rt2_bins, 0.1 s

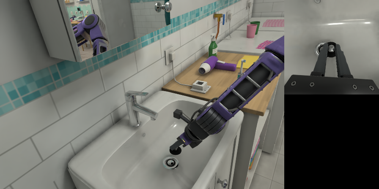R 591 -76 782, 59 -11 -80, -18 -98 0, 19. Camera 282 410 1347, 59 -64 -49, -78 -62 -13

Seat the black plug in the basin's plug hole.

0 130 133 121 128 128 128 255
